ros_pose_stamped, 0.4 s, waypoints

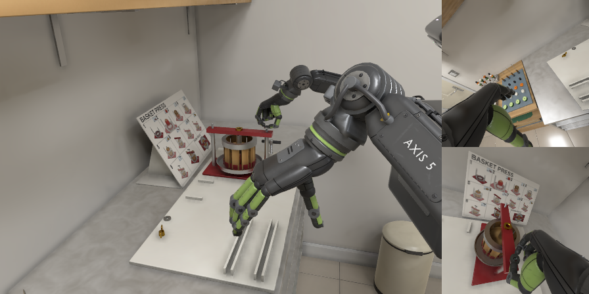R 401 -506 195, 10 12 -99, 75 -66 0, 9, tips 18 30 107, 18 63 108, 6 45 63, -10 42 56, -22 42 52. L 405 247 318, 0 -1 -100, -100 -1 0, 96, tips 15 12 123, 21 -106 124, 4 -106 125, -13 -107 122, -28 -104 102. Base. Camera 436 693 626, 10 -92 -39, -99 -10 -4
right_pose: {position: {x: 0.4013, y: -0.5060, z: 0.1948}, orientation: {x: -0.909, y: -0.409, z: -0.071, w: 0.033}}
right_gripper: {position: 0.0087}
right_thumb: {thumb_x: 0.0178, thumb_y: 0.0300, thumb_z: 0.1069}
right_index: {index_x: 0.0185, index_y: 0.0626, index_z: 0.1079}
right_middle: {middle_x: 0.0061, middle_y: 0.0448, middle_z: 0.0628}
right_ring: {ring_x: -0.0105, ring_y: 0.0424, ring_z: 0.0562}
right_little: {little_x: -0.0219, little_y: 0.0418, little_z: 0.0516}
left_pose: {position: {x: 0.4046, y: 0.2466, z: 0.3181}, orientation: {x: 0.710, y: -0.704, z: 0.001, w: 0.004}}
left_gripper: {position: 0.0960}
left_thumb: {thumb_x: 0.0151, thumb_y: 0.0120, thumb_z: 0.1231}
left_index: {index_x: 0.0211, index_y: -0.1056, index_z: 0.1242}
left_middle: {middle_x: 0.0040, middle_y: -0.1062, middle_z: 0.1253}
left_ring: {ring_x: -0.0125, ring_y: -0.1069, ring_z: 0.1215}
left_little: {little_x: -0.0281, little_y: -0.1044, little_z: 0.1022}
base: {forward: 0.0000, left: 0.0000, turn_left: 0.000}

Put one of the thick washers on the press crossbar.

right_pose: {position: {x: 0.4020, y: -0.5060, z: 0.1818}, orientation: {x: -0.909, y: -0.409, z: -0.072, w: 0.033}}
right_gripper: {position: 0.0000}
right_thumb: {thumb_x: 0.0185, thumb_y: 0.0391, thumb_z: 0.1027}
right_index: {index_x: 0.0197, index_y: 0.0540, index_z: 0.1037}
right_ring: {ring_x: -0.0107, ring_y: 0.0427, ring_z: 0.0558}
right_little: {little_x: -0.0215, little_y: 0.0418, little_z: 0.0517}
left_pose: {position: {x: 0.4044, y: 0.2465, z: 0.3181}, orientation: {x: 0.710, y: -0.704, z: 0.001, w: 0.004}}
